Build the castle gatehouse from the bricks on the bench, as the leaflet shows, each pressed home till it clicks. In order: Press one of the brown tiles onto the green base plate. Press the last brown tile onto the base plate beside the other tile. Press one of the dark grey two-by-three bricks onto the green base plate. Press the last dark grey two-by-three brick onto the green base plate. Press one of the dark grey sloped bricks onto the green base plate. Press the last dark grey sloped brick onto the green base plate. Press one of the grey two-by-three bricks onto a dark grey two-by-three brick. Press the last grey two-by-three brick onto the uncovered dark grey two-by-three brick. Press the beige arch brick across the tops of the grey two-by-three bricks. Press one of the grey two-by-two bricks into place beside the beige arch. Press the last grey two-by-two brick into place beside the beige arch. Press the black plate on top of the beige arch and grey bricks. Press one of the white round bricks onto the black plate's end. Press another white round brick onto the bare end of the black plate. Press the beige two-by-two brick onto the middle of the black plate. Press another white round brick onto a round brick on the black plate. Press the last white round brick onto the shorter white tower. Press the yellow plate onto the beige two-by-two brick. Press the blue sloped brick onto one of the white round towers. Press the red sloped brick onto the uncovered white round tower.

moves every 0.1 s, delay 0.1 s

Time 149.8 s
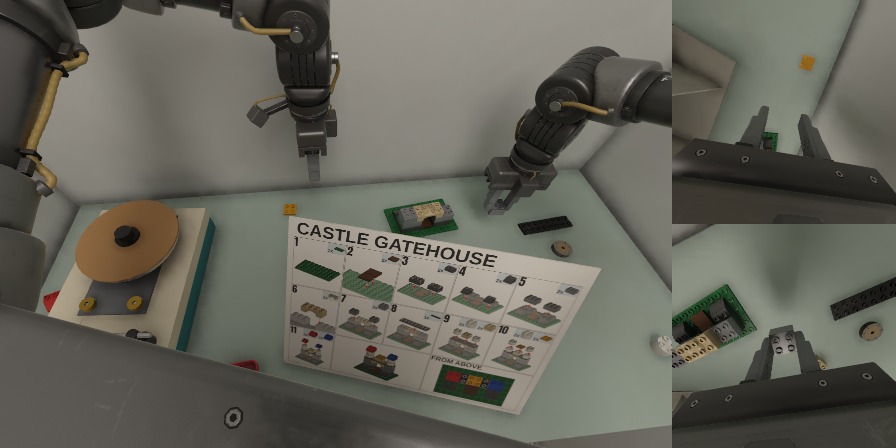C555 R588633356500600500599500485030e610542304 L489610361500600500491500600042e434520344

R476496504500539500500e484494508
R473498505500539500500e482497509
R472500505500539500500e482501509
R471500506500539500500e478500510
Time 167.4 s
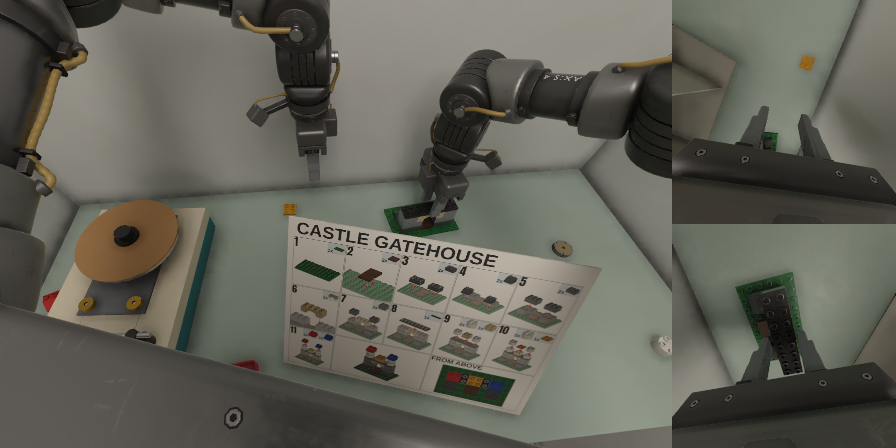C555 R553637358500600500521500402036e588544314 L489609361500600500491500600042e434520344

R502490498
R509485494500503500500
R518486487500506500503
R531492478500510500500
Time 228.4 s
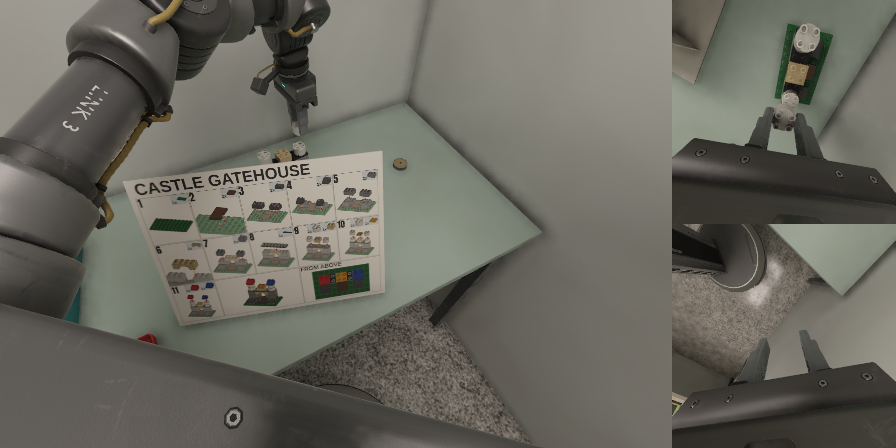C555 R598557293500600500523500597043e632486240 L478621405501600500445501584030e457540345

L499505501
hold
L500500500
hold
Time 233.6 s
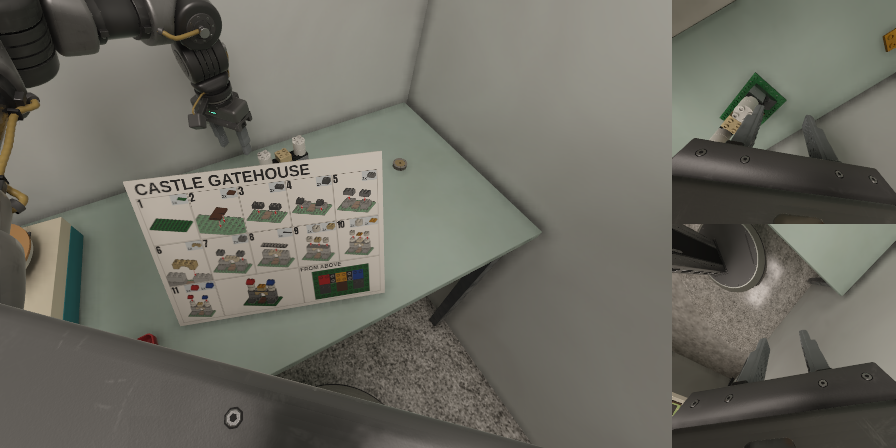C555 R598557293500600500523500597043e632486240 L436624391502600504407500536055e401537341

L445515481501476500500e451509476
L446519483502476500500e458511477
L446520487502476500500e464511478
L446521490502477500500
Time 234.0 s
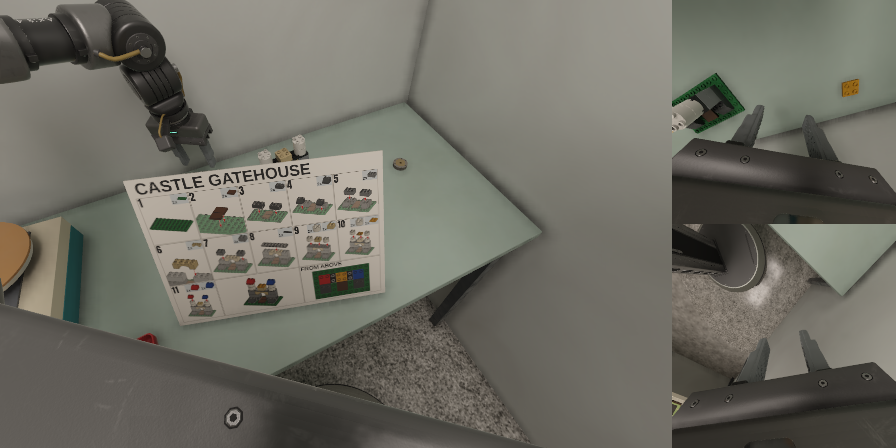C555 R598557293500600500523500597043e632486240 L415631385501600507400500504055e384541332

L445522491501477500500
L446523492501477501500
L449524492502478501500
L460523493502483501500
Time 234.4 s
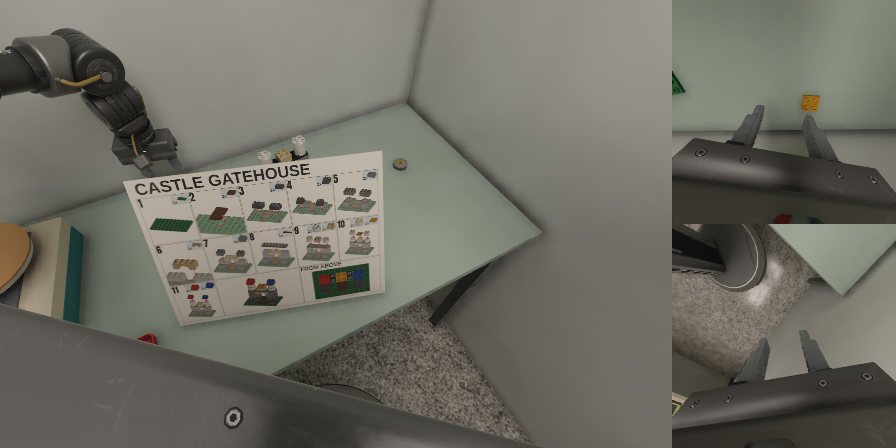C555 R598557293500600500522500597043e632486240 L394640382498600509404500473055e374547324

L472521495501488500500
L486515498500493500500
L495510499
L500505500
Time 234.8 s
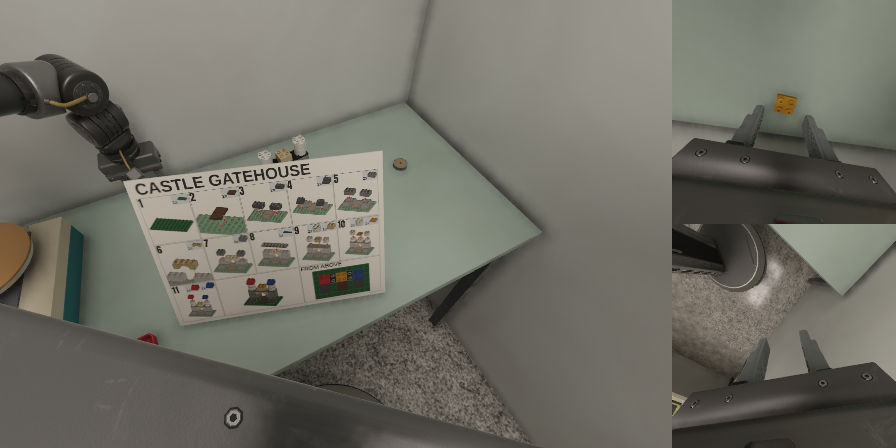C555 R598557293500600500523500597043e632486240 L386647381496600509408500462055e371551322

hold
hold
L500499500
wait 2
L500503500
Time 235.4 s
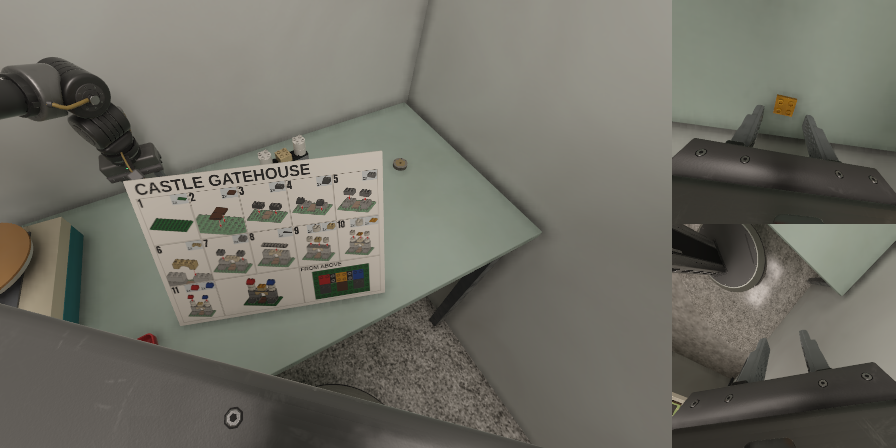C555 R598557293500600500522500597043e632486240 L386647381496600509407500462055e371551322

L500508500
L500514500
L500517500
L499516500
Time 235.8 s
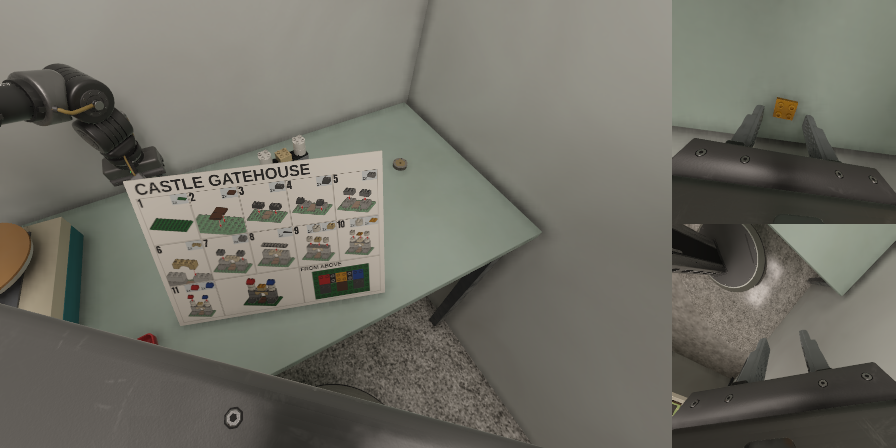C555 R598557293500600500522500597043e632486240 L386652381496600509407500462055e372553323

L499511500
L500506500
L500502500
Le501497501
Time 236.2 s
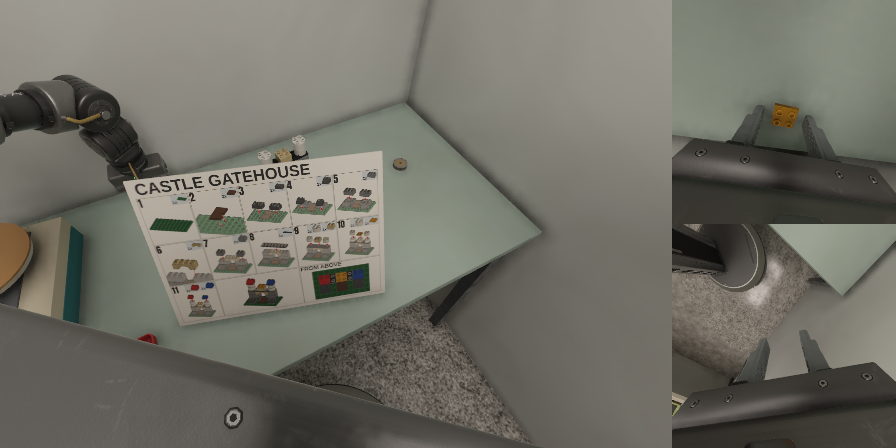C555 R598557293500600500522500597043e632486240 L386655381496600509407500462055e373555324

hold
hold
hold
L500500500500501500460
L500500500500501500460
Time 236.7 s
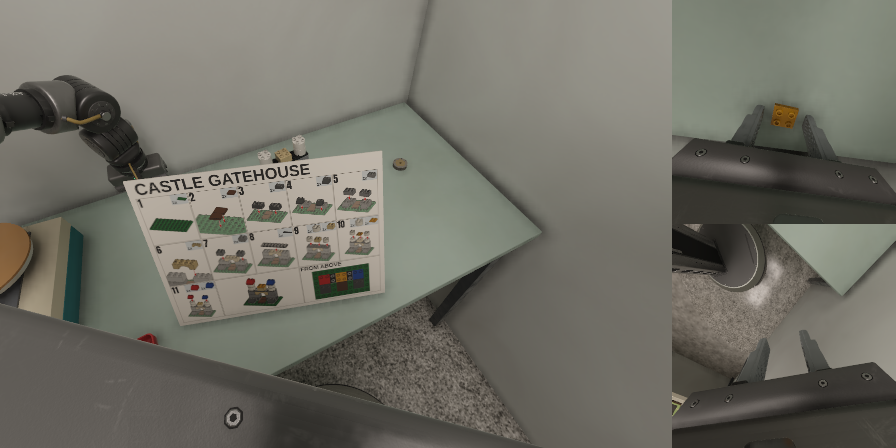C555 R598557293500600500522500597043e632486240 L386655381496600509407500462055e373554324

L500500500500500500460
L500499500500500500460
L500499500500500500462
hold
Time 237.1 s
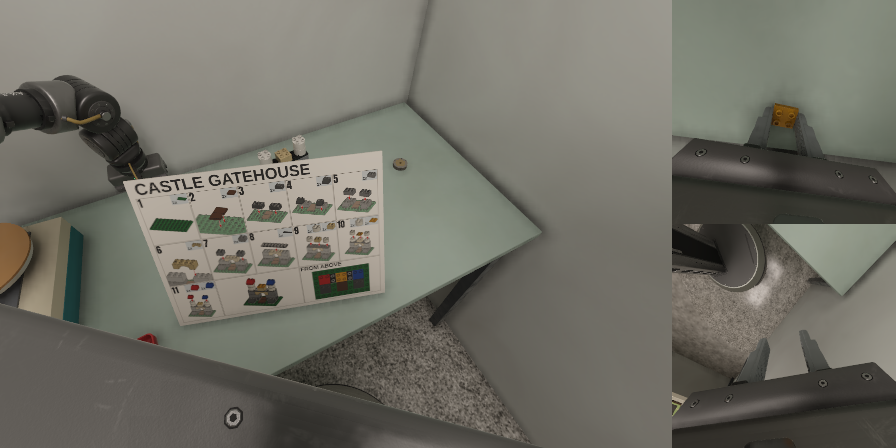C555 R598557293500600500522500597043e632486240 L386655381496600509407500463031e373554324

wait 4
L500495500
L501488500
L503478500501501500500
L507470500500503500500
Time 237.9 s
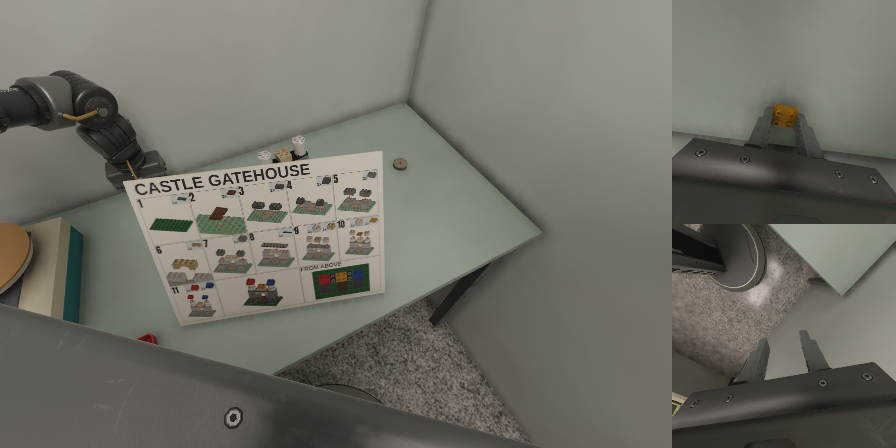C555 R598557293500600500522500597043e632486240 L386650381497599510407500463031e372552323

L519469501500509500500
L533471503500515500500
L546475504500522500500e513485511
L553477505499525500500e520483517
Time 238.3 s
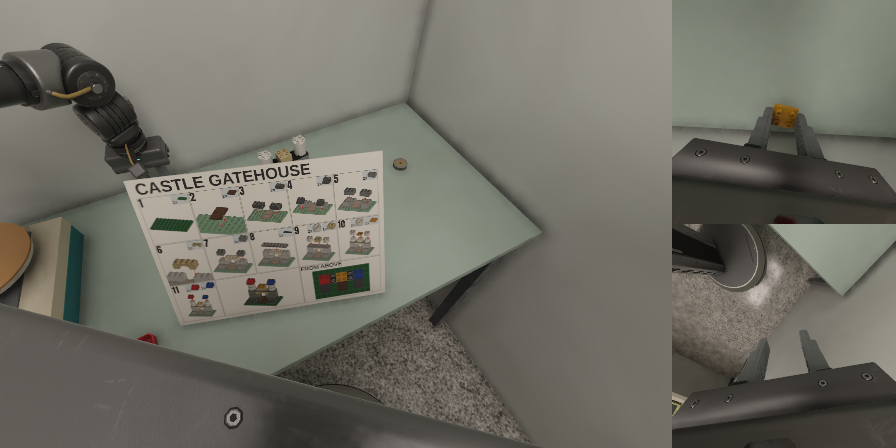C555 R598557293500600500522500597043e632486240 L398639382498599511402500481031e374546324

L556478505499527500500
L556478506500527500500
L556479508500527500500
L556480511500527500500
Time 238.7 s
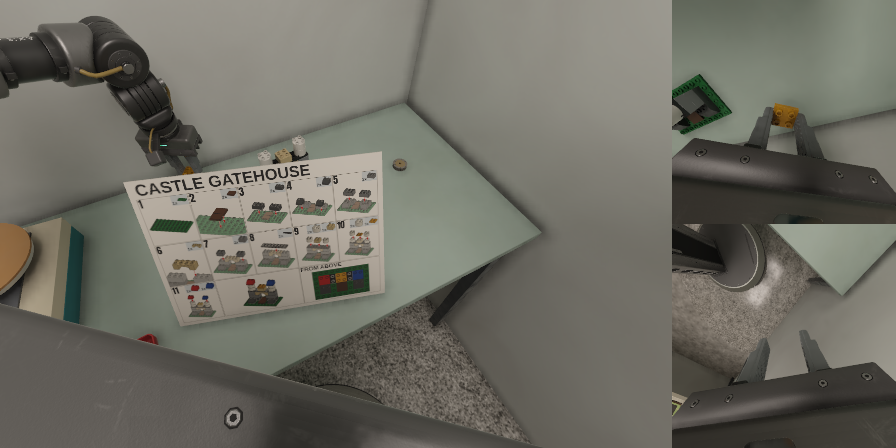C555 R598557293500600500523500597043e632486240 L419631384502599510401500517031e383541332

L556481514500527500500e539485522
L556482516500527500500
L556485518500527500500
L556489518500527499500
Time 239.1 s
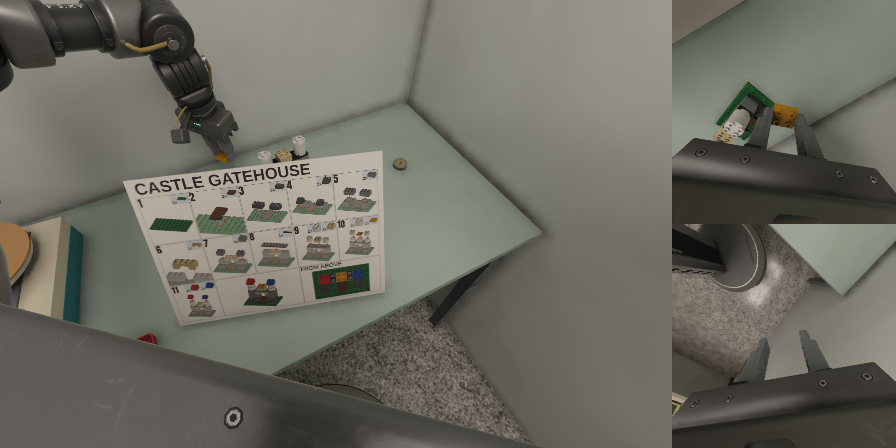C555 R598557293500600500522500597043e632486240 L441623390505600509414500551031e399536340

L556494519500527499500
L554498519500526499500
L546502517501522500500
L535505513501516500500e540501508
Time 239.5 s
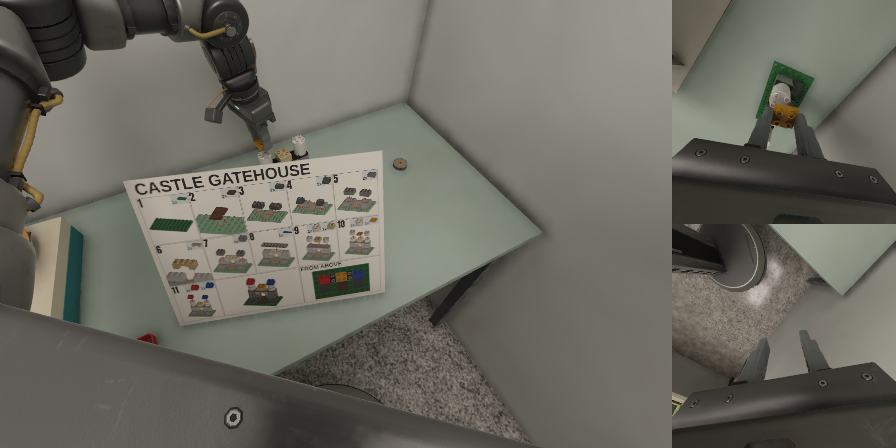C555 R598557293500600500522500597043e632486240 L462622396508599506437501578031e420535346

L520507507500509500500
L508506503500504500500
L501505501
hold
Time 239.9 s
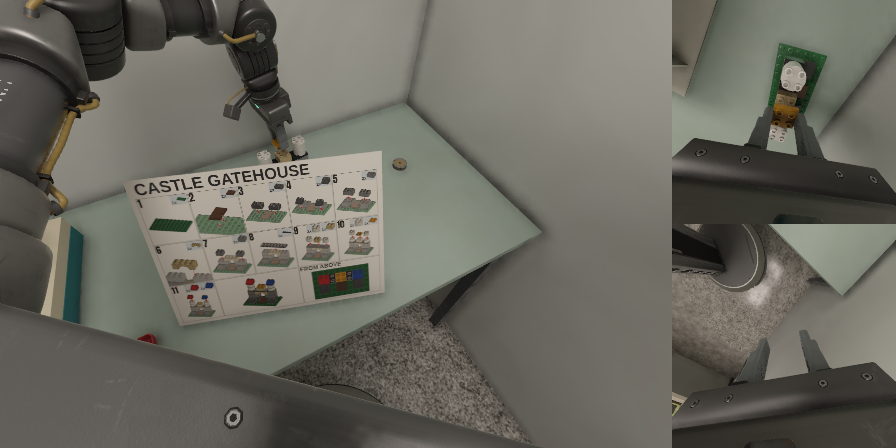C555 R598557293500600500522500597043e632486240 L467625398509599505444500583031e427536347

L500500500
hold
hold
hold
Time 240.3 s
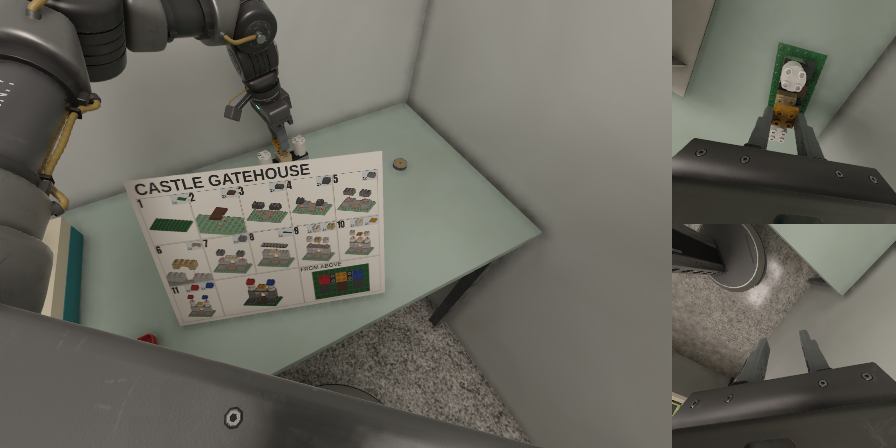C555 R598557293500600500522500597043e632486240 L467625398509599506444500583031e427536347

L499501500
L500504500
L501509500
L501513500
L500514500
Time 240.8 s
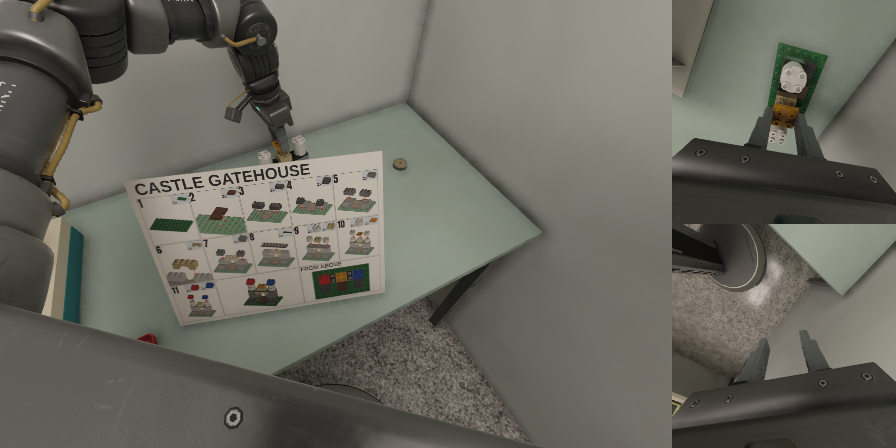C555 R598557293500600500522500597043e632486240 L468627399509599506444500583031e427538347

L499512500
L500508500
hold
L501502499
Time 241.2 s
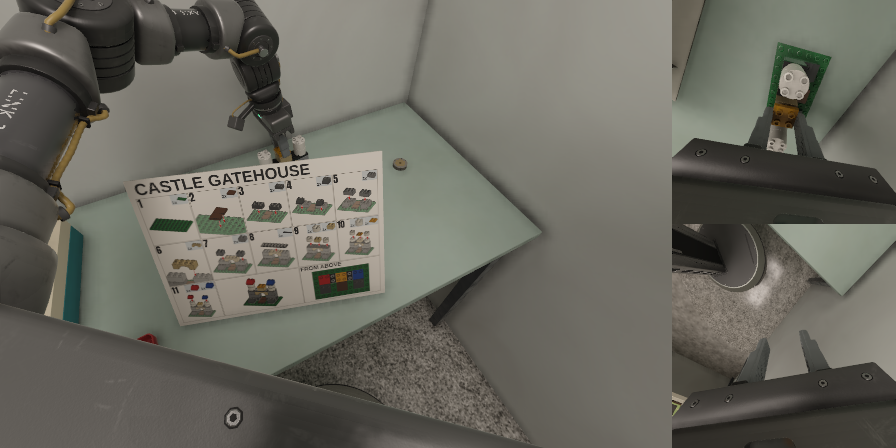C555 R598557293500600500522500597043e632486240 L467631399509599506444500583031e428541348

hold
L500501500
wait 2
L500503500
L500506500
L500508500
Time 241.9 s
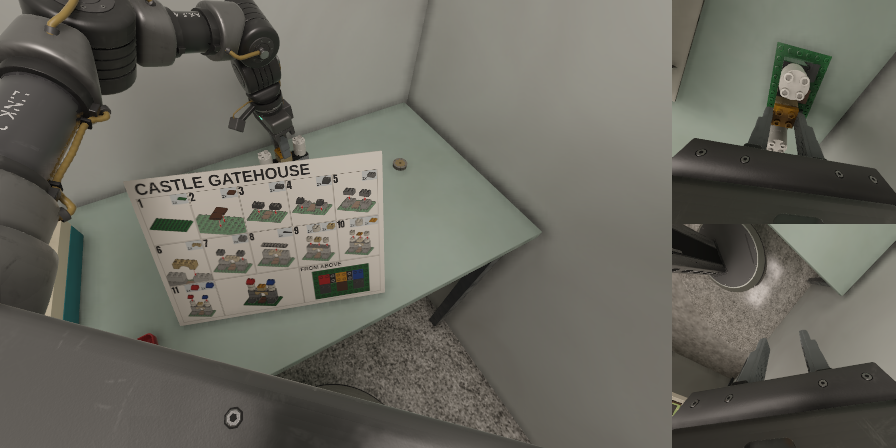C555 R598557293500600500522500597043e632486240 L468632399509599506444500583031e427541348

L500510500
L500510500
hold
hold
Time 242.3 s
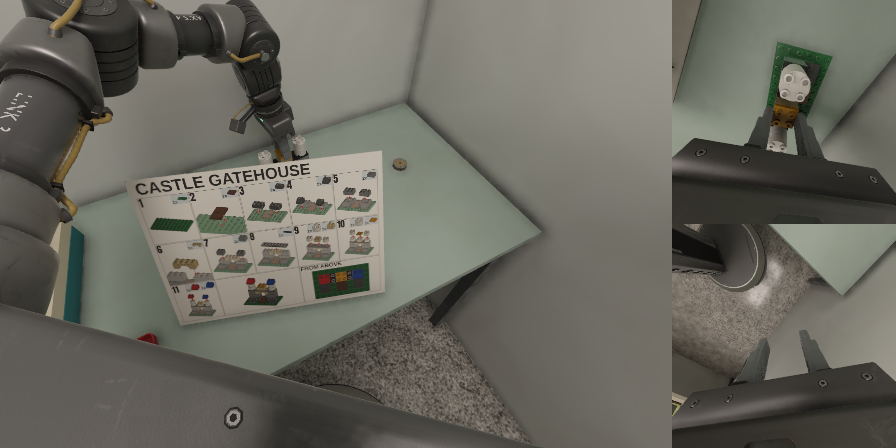C555 R598557293500600500522500597043e632486241 L468632399509599506444500583031e428542348

hold
L499504500
L499501500500501500512
L500500500
hold
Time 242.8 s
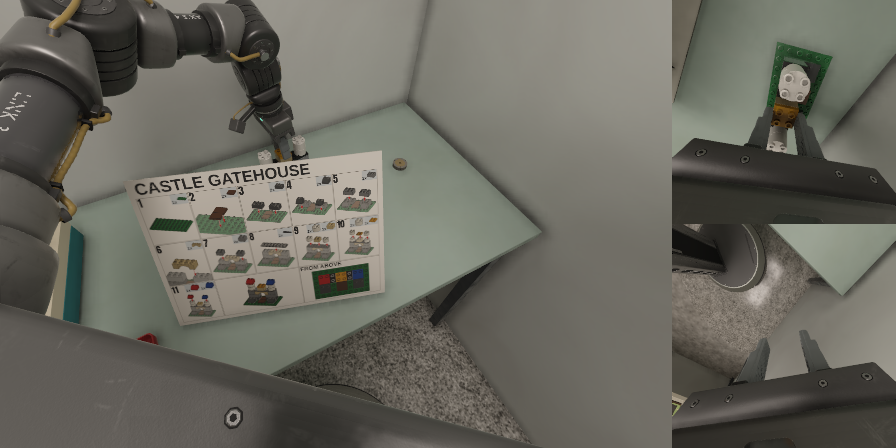C555 R598557293500600500522500597043e632486240 L467632398508599506444500583036e427541348

hold
hold
hold
hold
L499494500
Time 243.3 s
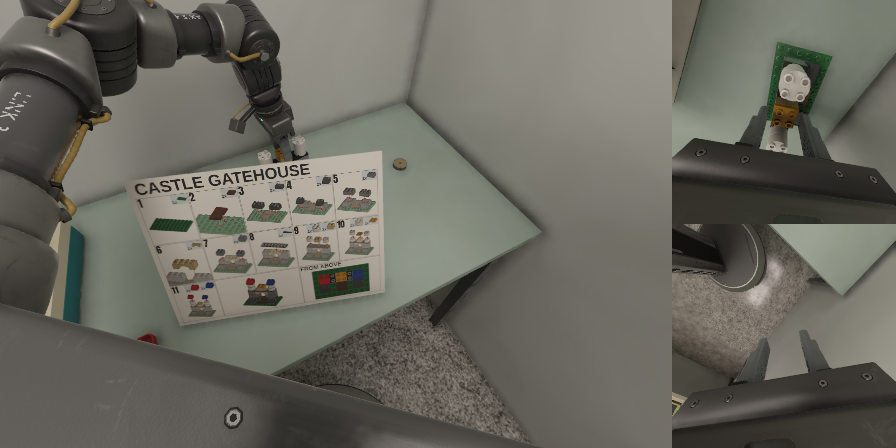C555 R598557293500600500522500597043e632486240 L468632399509599506444500583043e427541348

L500487500
L502476499
L505467497499501500500
L512459493499503501500
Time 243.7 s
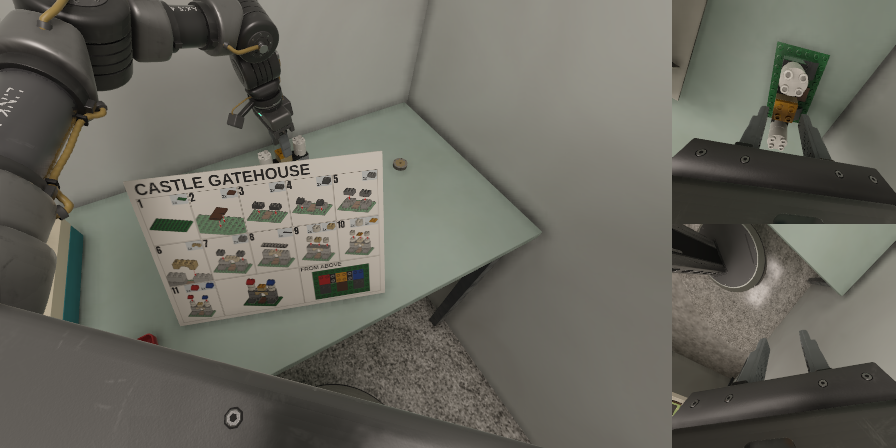C555 R598557293500600500522500597043e632486240 L468626398509599506444500583043e427536347

L521456488499506502500e514469496
L528455484499508502500e519466495
L531455482498509502500
L533454481498509503500e528464490
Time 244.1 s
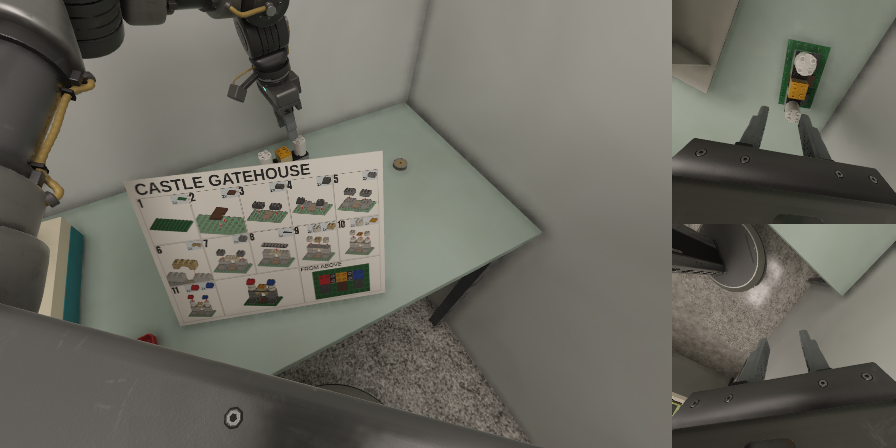C555 R598557293500600500523500597043e632486240 L476609394507600504451500587043e433524345

L534454480498509503500e533463488
L534454481499509503500e534463485
L534454481499510502500e535462482
L532455482499509503500
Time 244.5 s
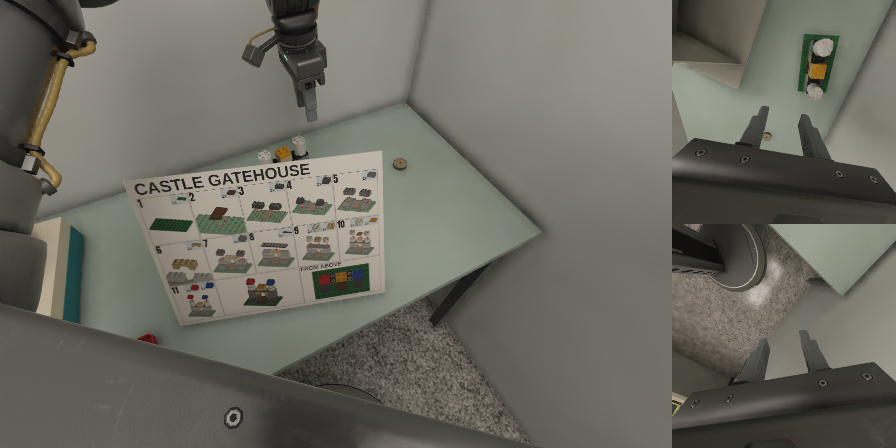C555 R598557293500600500522500597043e632486240 L489591386504600502463500593043e446509339

L530458483498508503500
L523468487499507502500
L516479491499505501500e520485487
L507490496
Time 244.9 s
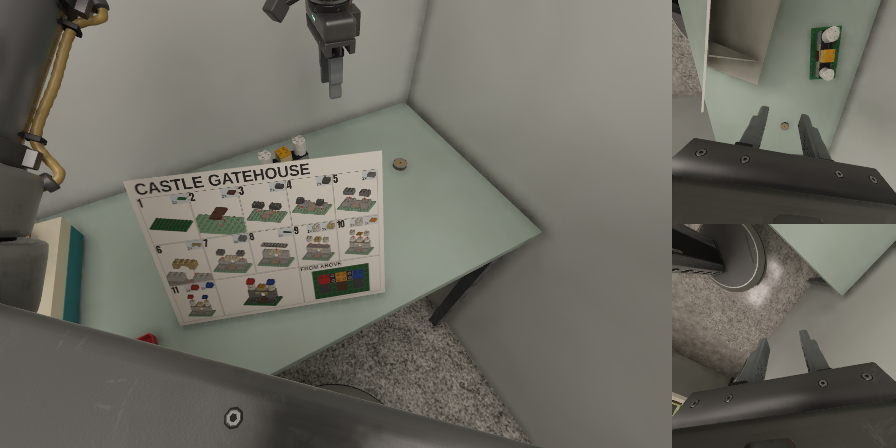C555 R598557293500600500522500597043e631486240 L500576380500600500473500596043e457501333

hold
hold
hold
hold
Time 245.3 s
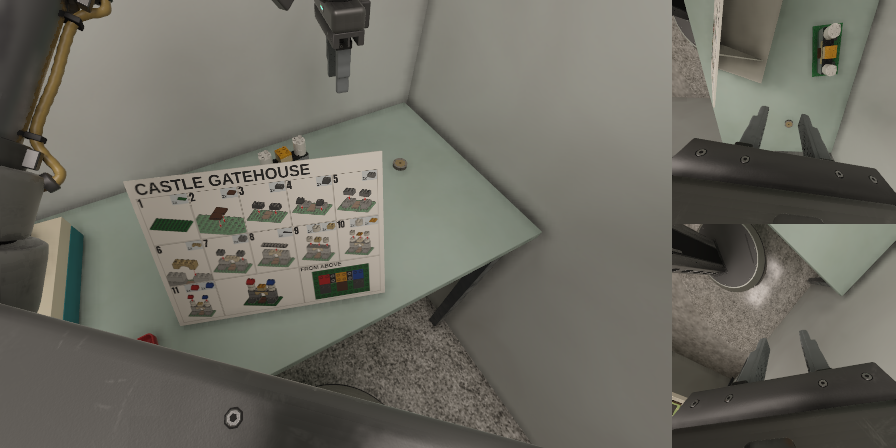C555 R598557293500600500522500597043e632486240 L501575379500600500474500596043e459500332

B500500502
B500500506
B500500514
B500500522
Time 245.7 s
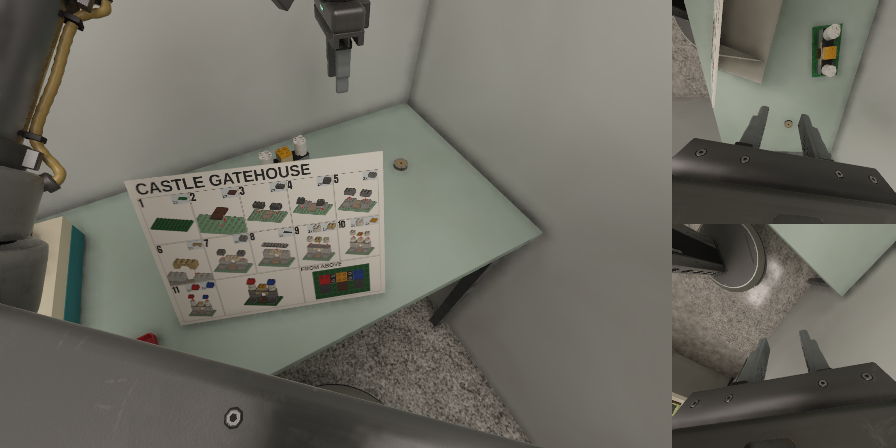C555 R598557293500600500522500597043e631486241 L501575379500600500474500596043e457500332

L498500500 B500500530
R498500501 B500500536
L498500500 B500500542
B500500548
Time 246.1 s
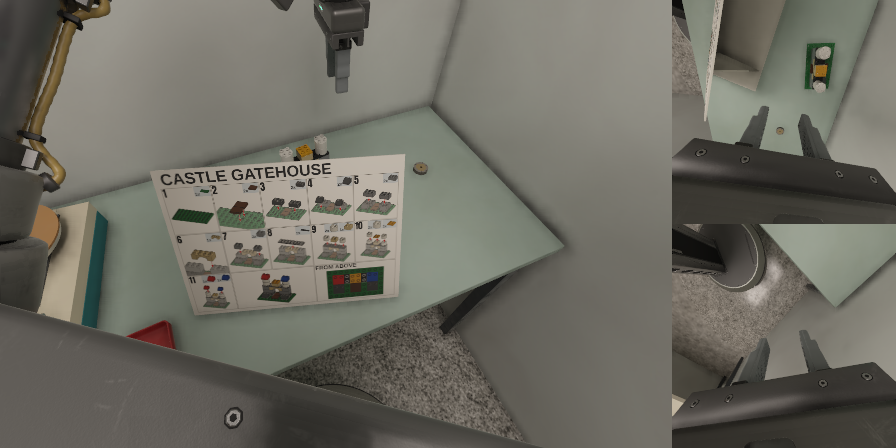C555 R598557293500600500523500597043e631486242 L501575379500600500474500596043e456500331

L499500500 B500500556
R499499501 B500500561
B500500565
B500500570
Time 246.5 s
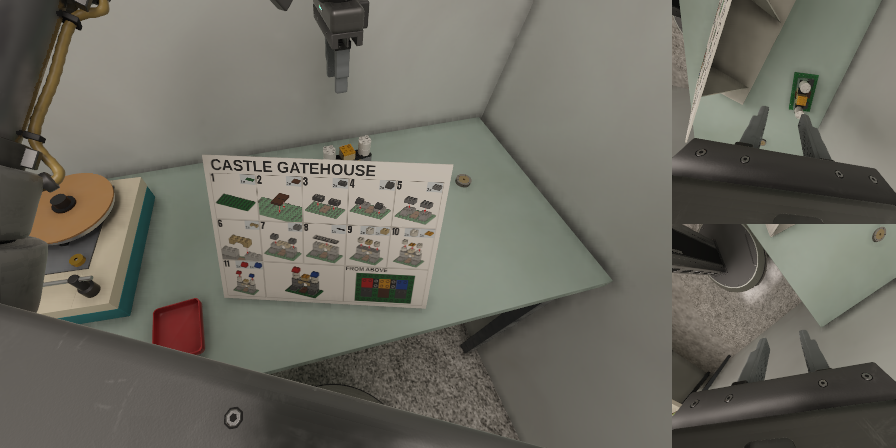C555 R598557293500600500522500597043e631486244 L501575379500600500474500596043e455500331

B500500574
L499499499 B500500578
R499500500 B500500580
B500500582
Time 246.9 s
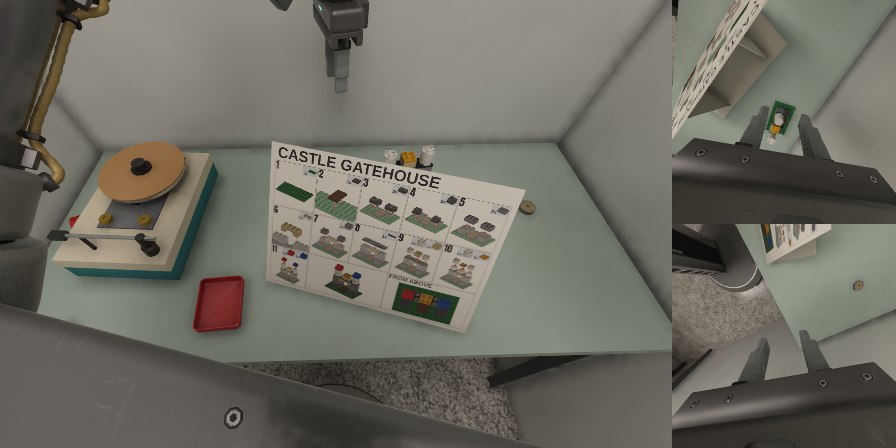C555 R598557293500600500522500597043e631486244 L501575379500600500474500596043e454500331

L499500500 B500500583
B500500585
B500500585
B500500584
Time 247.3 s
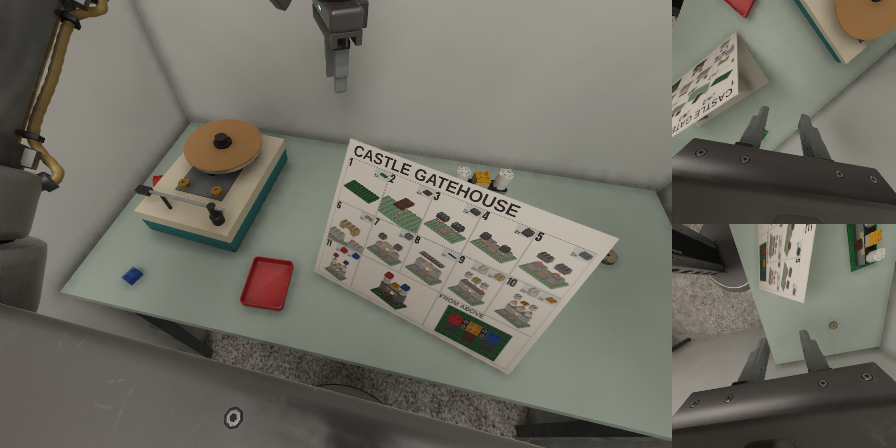C555 R598557293500600500523500597043e631486244 L500575379500600500474500596043e454500331

B500500584
B500500583
B500500580
B500500576
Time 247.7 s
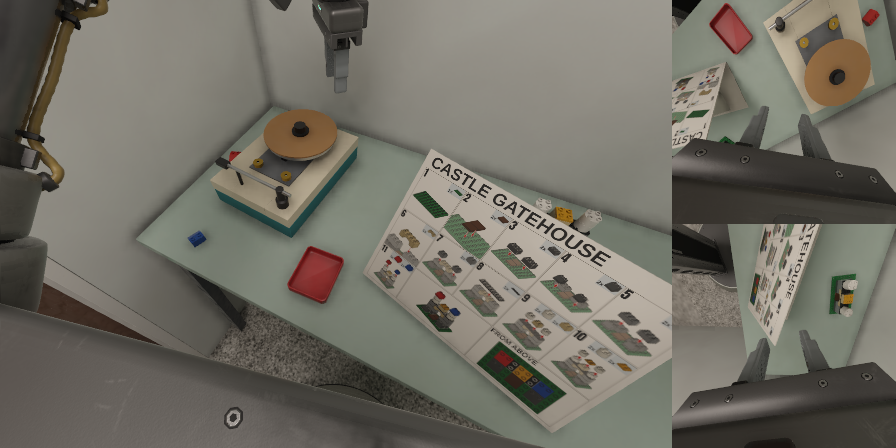C555 R598557293500600500522500597043e631486244 L500575379500600500474500596043e454500331

B500500573
B500500568
B500500564
B500500558
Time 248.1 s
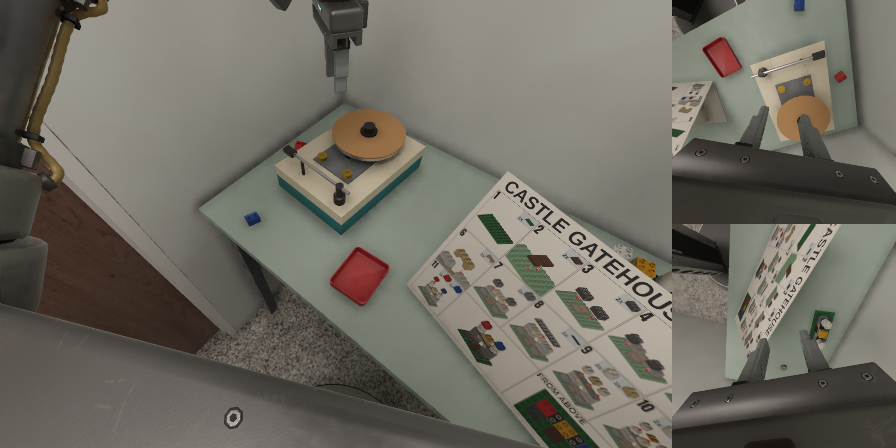C555 R598557293500600500522500597043e631486243 L500575379500600500474500596043e455500331

B500500553
B500500547
R501500499 L501500499 B500500540
R501500498 B500500533
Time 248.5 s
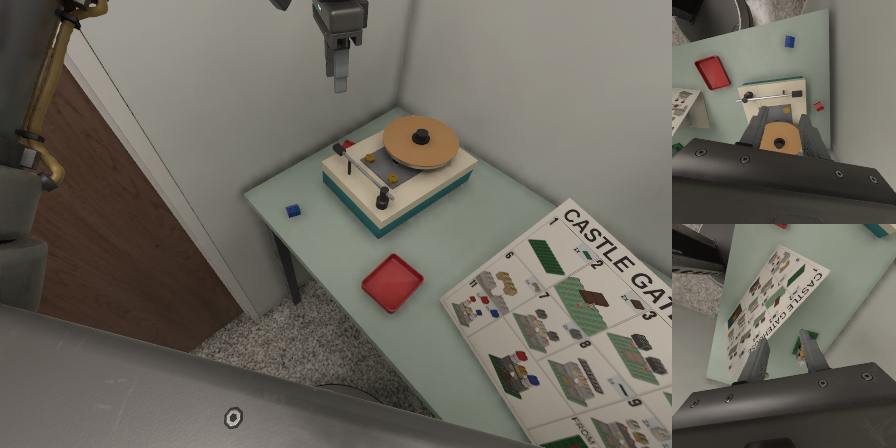C555 R598557293500600500522500597043e631486242 L501575379500600500474500596043e456500331

B500500525
L502499500 B500500519
B500500512
R501500499
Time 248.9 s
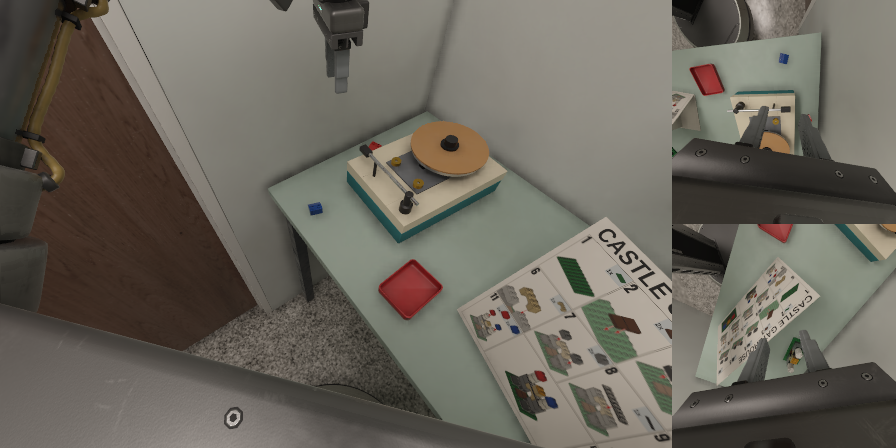C555 R598557293500600500523500597043e632486240 L501575379500600500474500596043e458500332

hold
L501500499
hold
hold
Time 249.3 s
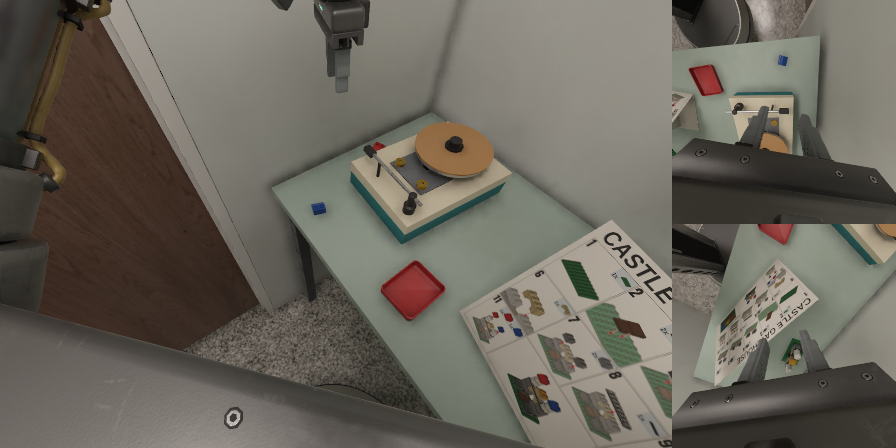C555 R598557293500600500522500597043e632486240 L501575379500600500474500596043e458500332

hold
L498507499500505500500
L497516498500510500503
L495530496500519500500
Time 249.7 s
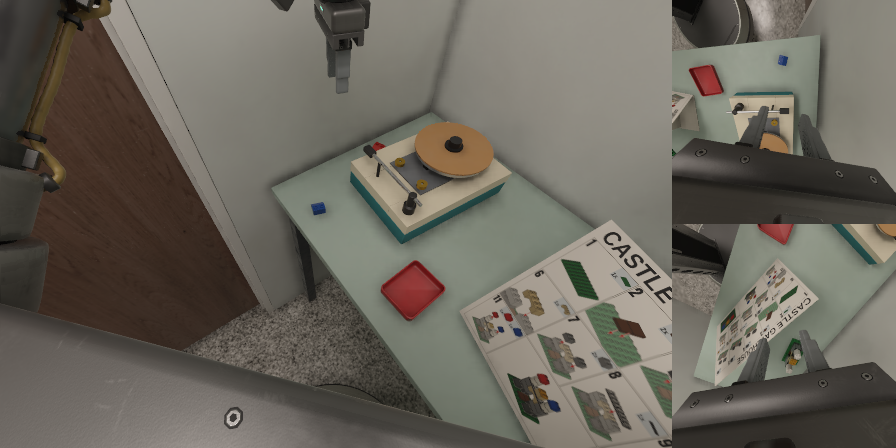C555 R598557293500600500522500597043e632486240 L501576379500600500478500597043e457501333

L493541496500527500505
L491549494500533500500
L491552494500535500500
L491553493500536499500e485527515
